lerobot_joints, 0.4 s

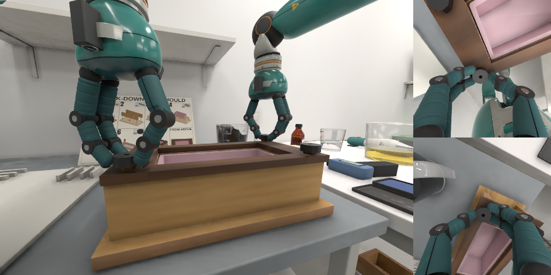R joints 124 47 -96 78 -70 82 7, 562 -97 130, 2 -3 -100, -67 -74 1, 20, tips 0 -19 145, 12 17 146, -12 20 146. L joints 106 64 -65 130 -75 93 -5, 345 123 130, -2 1 -100, -11 -99 0, 21, tips 0 19 145, 12 -19 146, -12 -19 146. Torso joints 437. Base. Head 7 9. Camera 196 10 173, 98 11 -15, 12 -99 0
{"right_j1.pos": 123.8, "right_j2.pos": 46.8, "right_j3.pos": -95.6, "right_j4.pos": 78.4, "right_j5.pos": -69.6, "right_j6.pos": 82.4, "right_j7.pos": 6.7, "right_grip.pos": 16, "right_thumb_x.pos": 0.0, "right_thumb_y.pos": -18.7, "right_thumb_z.pos": 144.7, "right_index_x.pos": 11.5, "right_index_y.pos": 17.1, "right_index_z.pos": 145.6, "right_middle_x.pos": -11.5, "right_middle_y.pos": 20.0, "right_middle_z.pos": 146.3, "left_j1.pos": 106.2, "left_j2.pos": 64.1, "left_j3.pos": -65.0, "left_j4.pos": 130.3, "left_j5.pos": -74.6, "left_j6.pos": 92.6, "left_j7.pos": -5.3, "left_grip.pos": 17, "left_thumb_x.pos": 0.0, "left_thumb_y.pos": 18.6, "left_thumb_z.pos": 144.7, "left_index_x.pos": 11.5, "left_index_y.pos": -19.3, "left_index_z.pos": 146.1, "left_middle_x.pos": -11.5, "left_middle_y.pos": -19.4, "left_middle_z.pos": 145.9, "t1.pos": 436.5, "forward.pos": 0.0, "left.pos": 0.0, "turn_left.pos": 0.0, "pan.pos": 6.7, "tilt.pos": 8.6}

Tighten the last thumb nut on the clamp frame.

{"right_j1.pos": 126.9, "right_j2.pos": 45.8, "right_j3.pos": -101.5, "right_j4.pos": 77.0, "right_j5.pos": -64.2, "right_j6.pos": 79.7, "right_j7.pos": 58.3, "right_grip.pos": 4, "right_thumb_x.pos": 0.0, "right_thumb_y.pos": -12.7, "right_thumb_z.pos": 142.7, "right_index_x.pos": 11.5, "right_index_y.pos": 14.0, "right_index_z.pos": 144.7, "right_middle_x.pos": -11.5, "right_middle_y.pos": 11.9, "right_middle_z.pos": 144.4, "left_j1.pos": 102.7, "left_j2.pos": 63.5, "left_j3.pos": -61.1, "left_j4.pos": 130.9, "left_j5.pos": -75.9, "left_j6.pos": 95.2, "left_j7.pos": -58.9, "left_grip.pos": 5, "left_thumb_x.pos": 0.0, "left_thumb_y.pos": 8.8, "left_thumb_z.pos": 141.2, "left_index_x.pos": 11.5, "left_index_y.pos": -10.9, "left_index_z.pos": 143.6, "left_middle_x.pos": -11.5, "left_middle_y.pos": -12.4, "left_middle_z.pos": 143.9, "t1.pos": 437.0, "forward.pos": -0.1, "left.pos": 0.0, "turn_left.pos": 0.0, "pan.pos": 6.5, "tilt.pos": 8.6}
